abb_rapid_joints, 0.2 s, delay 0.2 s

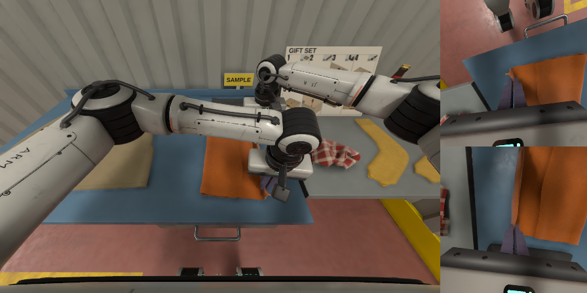R joints 90 23 -93 69 -91 88 -129, 564 -148 863, 0 -4 -100, 8 100 -4, 4. L joints 89 -8 -93 91 80 -85 91, 359 -138 863, 14 -6 -99, 16 99 -4, 4. Torso joints 315. Base. Head 0 49. Camera 148 0 1282, 66 0 -75, 0 -100 0
T_ROB_R: MoveAbsJ [89.9,22.5,-93.4,69.3,-90.5,88.4,-128.6], vmax, fine, tool0;
T_ROB_R: g_MoveTo 4.2;
T_ROB_L: MoveAbsJ [88.8,-8.5,-92.7,91.0,80.3,-85.5,91.0], vmax, fine, tool0;
T_ROB_L: g_MoveTo 4.1;
Set_torso [315.5];
Set_base [0.0,0.0,0.0];
Set_head [0.0,48.7];

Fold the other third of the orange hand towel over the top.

T_ROB_R: MoveAbsJ [92.8,16.4,-93.5,65.4,-90.2,92.5,-126.4], vmax, fine, tool0;
T_ROB_R: g_MoveTo 1.6;
T_ROB_L: MoveAbsJ [90.7,-0.8,-89.7,99.4,82.0,-85.2,93.4], vmax, fine, tool0;
T_ROB_L: g_MoveTo 1.4;
Set_torso [316.6];
Set_head [0.1,48.7];
